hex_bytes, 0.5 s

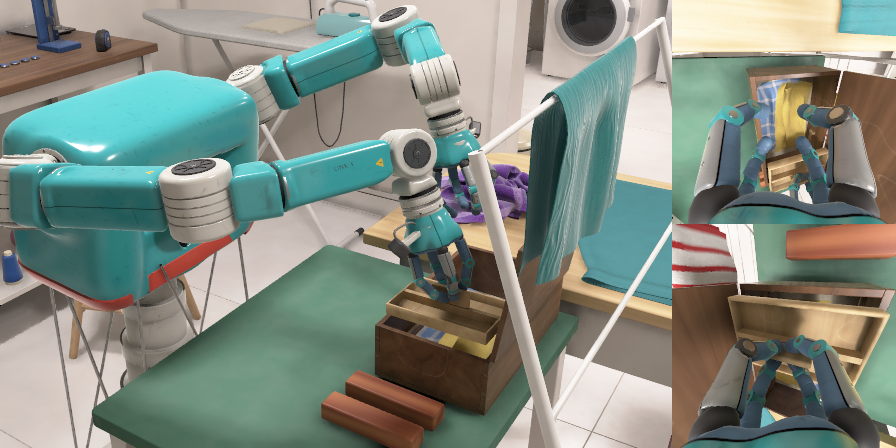R 158 593 992, 31 93 -21, -16 27 95, 9, tips 0 -10 122, 11 0 122, 0 11 122, -11 0 122. L 214 551 1200, 28 94 -20, 94 -24 23, 44, tips 0 29 123, 29 0 123, 0 -29 123, -29 0 123. Base. Camera 737, -1 44 90, 100 1 0

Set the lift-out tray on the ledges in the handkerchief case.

83B8268B97EA8147E1FFF8007F381380980D80E8007F07F680480D7F2800800800800800800A5F800800800800800800800800800800800800800800800
